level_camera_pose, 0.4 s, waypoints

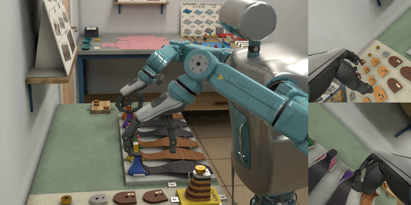R -85 533 1440, 0 100 -1, -100 0 -9, 9, tips 17 30 106, 18 64 107, 6 45 63. L 1 395 836, 0 100 0, 99 0 12, 80, tips 15 1 125, 24 -94 125, 7 -94 125. Base. Camera 602, 1 32 95, 100 -2 0
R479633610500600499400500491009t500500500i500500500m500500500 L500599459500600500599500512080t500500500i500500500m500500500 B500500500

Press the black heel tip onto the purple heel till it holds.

R479632610500600500400500491000t502517492i503483492 L500599459500600500599500512079
